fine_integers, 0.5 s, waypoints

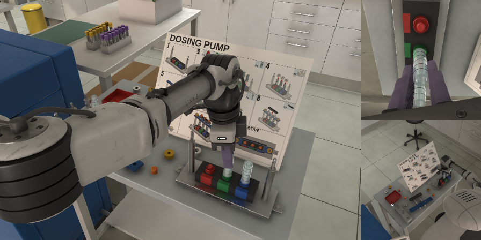R 631 -451 101, 3 -17 -99, 96 30 -2, 19. Base. Camera 167 -597 579, 68 41 -61, 50 -86 -1
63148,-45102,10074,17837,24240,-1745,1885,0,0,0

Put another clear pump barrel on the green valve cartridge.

63143,-45108,9998,17845,24233,-1625,3385,-1,-2,0
